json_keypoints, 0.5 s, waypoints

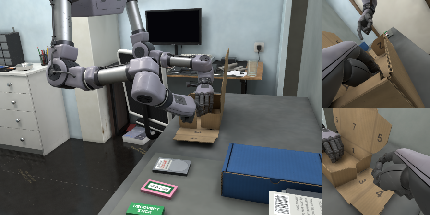R 465 -236 927, -13 47 -88, 85 51 15, 0, tips 32 78 94, 26 110 121, 5 40 64, -11 37 59, -27 36 55. L 455 4 854, 10 -47 -88, -17 86 -48, 0, tips 15 -51 122, 21 -56 126, 5 -51 124, -11 -51 122, -29 -52 109. Base. Camera 753 -1077 1297, -38 86 -34, 92 38 -5
{"right": {"points": [480.0, -291.7, 1031.8, 456.1, -241.0, 925.2, 473.0, -230.8, 928.1], "thumb": [32.4, 78.4, 94.4], "index": [26.5, 109.9, 120.8], "middle": [5.0, 40.2, 63.9], "ring": [-11.2, 37.5, 58.6], "little": [-26.9, 36.4, 54.8]}, "left": {"points": [442.9, 60.2, 958.9, 453.6, 12.6, 848.8, 456.9, -4.6, 858.4], "thumb": [15.0, -51.1, 121.7], "index": [21.2, -56.5, 126.0], "middle": [5.0, -50.6, 123.8], "ring": [-11.1, -50.8, 121.9], "little": [-29.1, -52.2, 109.5]}, "base": [0.0, 0.0, 0.000]}

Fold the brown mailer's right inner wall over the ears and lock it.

{"right": {"points": [465.6, -367.0, 996.6, 450.3, -305.2, 894.4, 468.7, -298.1, 897.9], "index": [26.6, 110.0, 120.8], "middle": [5.0, 40.2, 64.0], "ring": [-11.0, 37.1, 58.4], "little": [-26.6, 35.8, 55.2]}, "left": {"points": [440.1, 59.6, 950.2, 449.3, 13.0, 839.5, 452.7, -4.4, 848.9], "thumb": [19.0, -74.5, 108.5], "index": [19.3, -37.7, 118.0], "middle": [5.0, -41.5, 120.6], "ring": [-11.5, -50.7, 121.9], "little": [-29.4, -53.0, 109.4]}, "base": [0.0, 0.2, 0.000]}
